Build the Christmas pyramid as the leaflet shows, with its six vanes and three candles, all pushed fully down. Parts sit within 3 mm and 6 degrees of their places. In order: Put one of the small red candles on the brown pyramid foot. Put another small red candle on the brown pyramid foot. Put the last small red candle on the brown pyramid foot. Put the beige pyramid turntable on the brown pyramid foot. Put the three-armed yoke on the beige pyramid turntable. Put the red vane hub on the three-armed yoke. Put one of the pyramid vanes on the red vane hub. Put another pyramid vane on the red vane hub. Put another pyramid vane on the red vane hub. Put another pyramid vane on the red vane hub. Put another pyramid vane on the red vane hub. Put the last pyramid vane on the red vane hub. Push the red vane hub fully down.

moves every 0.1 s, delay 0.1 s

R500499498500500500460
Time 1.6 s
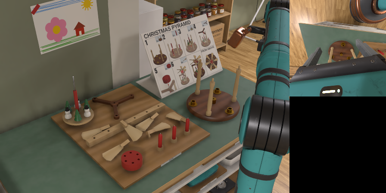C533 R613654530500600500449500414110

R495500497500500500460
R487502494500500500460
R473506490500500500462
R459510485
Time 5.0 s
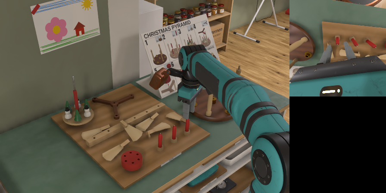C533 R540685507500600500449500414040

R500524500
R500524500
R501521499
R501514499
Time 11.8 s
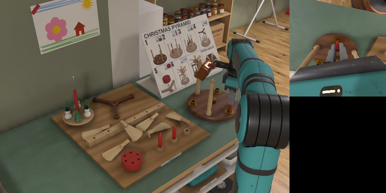C533 R588693540500600500452500412012

hold
hold
R500499498500500500518
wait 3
R501498499
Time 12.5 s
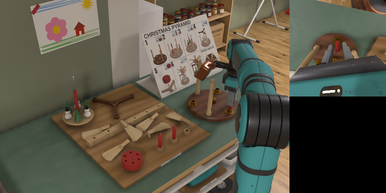C533 R588693540500600500452500412030

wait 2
R500489499
R500478498
R498461497
R494448494500499500510
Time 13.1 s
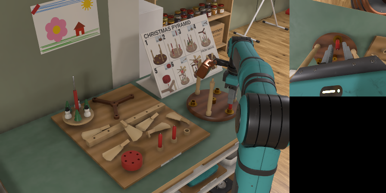C533 R588688539500600500452500412030

R485440488500497500500
R477437482500496500500
R468438476500495500500
R463440472500494500500
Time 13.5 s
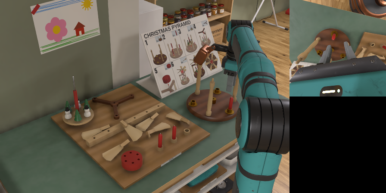C533 R582669535500600500456500410040

R457448467500493501500
R452457464500492501500
R446474459500491501500
R443490457500491500500
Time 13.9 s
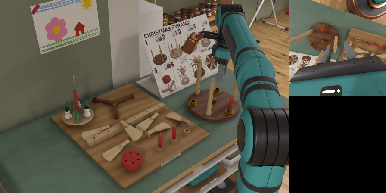C533 R567655524500600500464500407040

R443508457500491500500
R444521458500491500500
R445530459500491501500
R446535460500491501500
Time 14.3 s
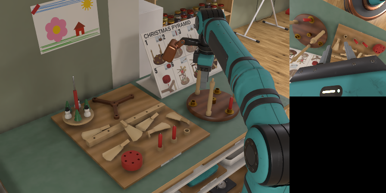C533 R549659511501600501473501404040

R447539460500491501500
R450542462500492501500
R456545467500493501500
R465546474499494501500
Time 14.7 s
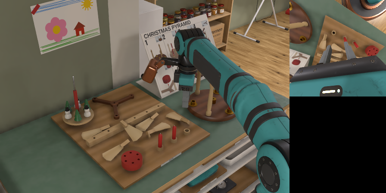C533 R533672499501600501482501402040

R478541483
R488534491
R496522496
hold
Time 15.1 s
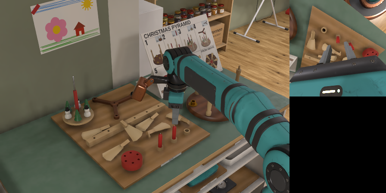C533 R527684495501600500485500401040

hold
hold
hold
R501506499
R501513499
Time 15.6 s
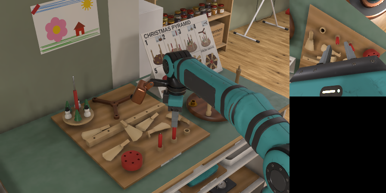C533 R527685495500600500485500401040

R501520500
R500523500
R500523500
R500521499
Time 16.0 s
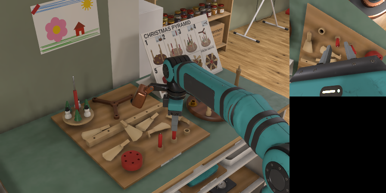C533 R527691496500600500485500401040

R501514499
hold
hold
R500499499501500500460
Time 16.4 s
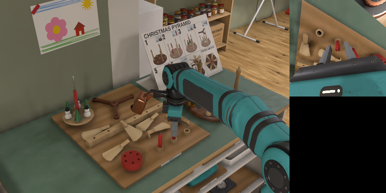C533 R527696496500600500485500401040

R500499499
hold
hold
R501498499
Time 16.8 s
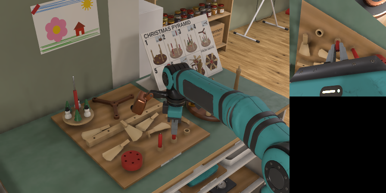C533 R527696495500600500485501401012

R501490499
R501482499
R500475499
R500474499
R500481499
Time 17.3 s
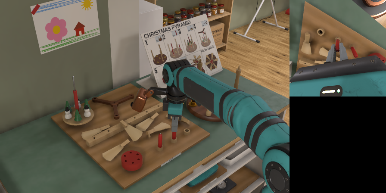C533 R527691495500600501485501401012

hold
hold
R501498500
hold
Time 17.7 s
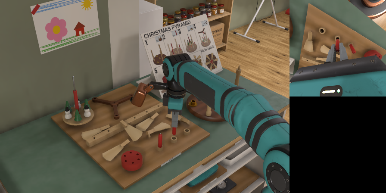C533 R527687495500600500485501401012

hold
hold
R504497507
R509495518500499501500
R516492534
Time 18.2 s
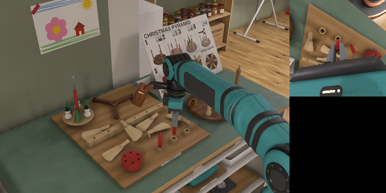C533 R527687497500600501486501401012

R522489547500498500500
R526488558
R528487563500498499500
R530486566
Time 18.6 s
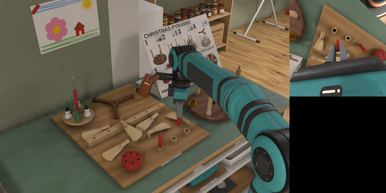C533 R534684512499600500487500401012

R531486567500498500500
R531486567
R530488567501498500500
R529494564501498499500
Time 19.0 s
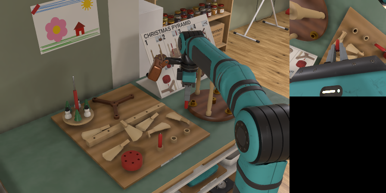C533 R543680533499600499489499401012

R527502559501498499500
R520511543
R512518527
R506519511
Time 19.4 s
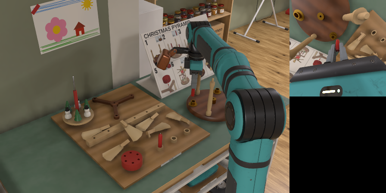C533 R551681552500600500491500400012

R503517503
R501513500500499500500
R500509500
hold
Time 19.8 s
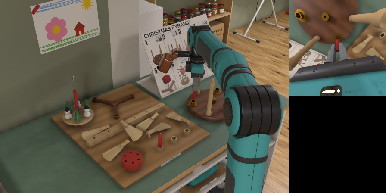C533 R552687553500600500492500400012

R500501499
hold
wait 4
R500500499
R500502499
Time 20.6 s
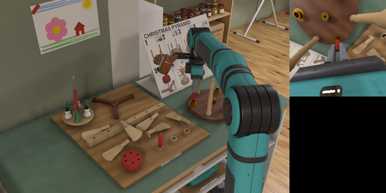C533 R552688554500600500492500400012

R500505498
R500506498
R500506498
R500506499
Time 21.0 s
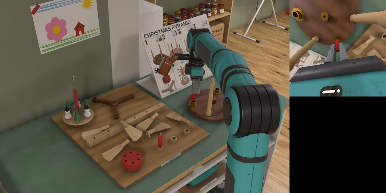C533 R551690553500600500492500400012

R500506499
R500507499
R500507499
R500506499
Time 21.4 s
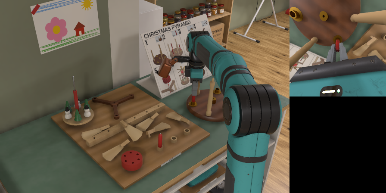C533 R551692554500600500492500400012

R500505499
hold
R501501498
hold
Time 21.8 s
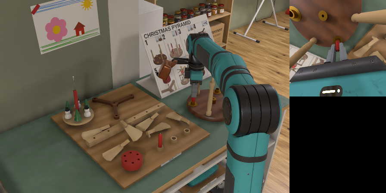C533 R551694554500600500492500400012

hold
R501500498500501500518
R500499498
hold
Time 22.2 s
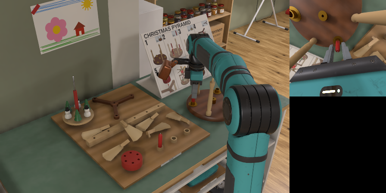C533 R551694554500600500491500400030

hold
hold
R501498499
hold
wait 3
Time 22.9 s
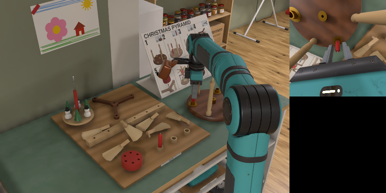C533 R551694554500600500491500400030

R500490499
R500479498
R498464494500501500500
R494455487500504500510
R485458472500510500500
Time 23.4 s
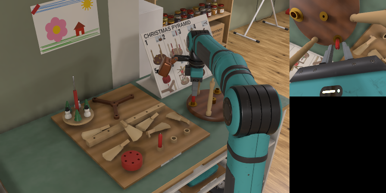C533 R551687553500600500491500400030

R477467456500515500500
R470478444500519500500
R467487438500522500500
R466493436500523500500
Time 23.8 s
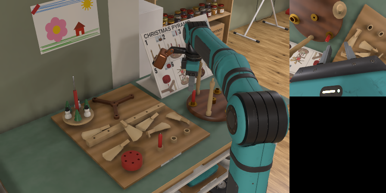C533 R544677540500600500474500403040

R465495435500523500500
R465496435500523500500
R465496435500523501500
R466496435500523501500
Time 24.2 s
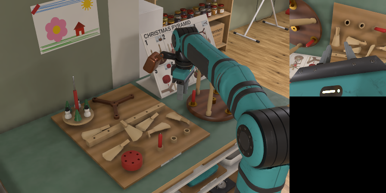C533 R532676519501600500450501413040

R466496435500523501500
R466498434500523501500
R466502436500522501500
R470511443500520501500
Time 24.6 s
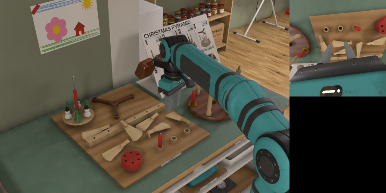C533 R521675499500600501430501429040

R475520453499516500500
R484525469499511500500
R492524483
R497517493500502501500
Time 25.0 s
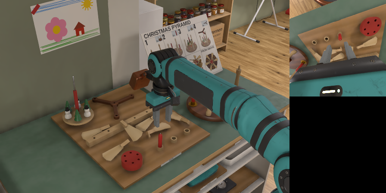C533 R514681485501600500419501442040

hold
hold
hold
hold
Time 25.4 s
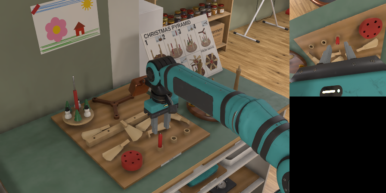C533 R513685484500600500418500443040

R501506500
R501513501
R501520501
R501524500
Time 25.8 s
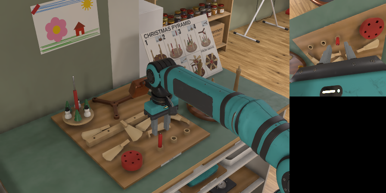C533 R513688484500600500418500443040

R500524500
R500521499
R500514499
hold
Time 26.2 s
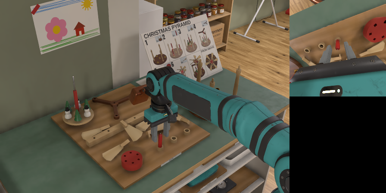C533 R513695484500600500418500443040

R501502499
R501499499500500500460
hold
hold
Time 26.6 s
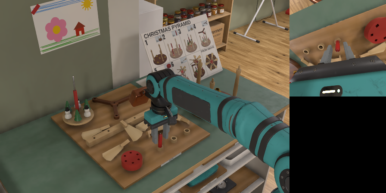C533 R513696484500600500418500443015

hold
R501498500
R501491500
R501483500
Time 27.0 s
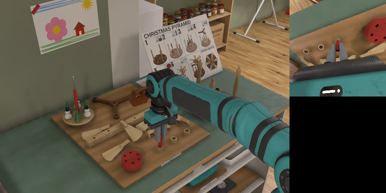C533 R513695484500600500418500443012

R500476499
R500474499
R500480499
hold
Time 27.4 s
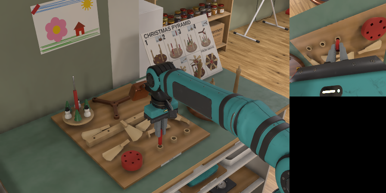C533 R513688484500600500418500443012

hold
hold
hold
R506495507
R513490515500501500500
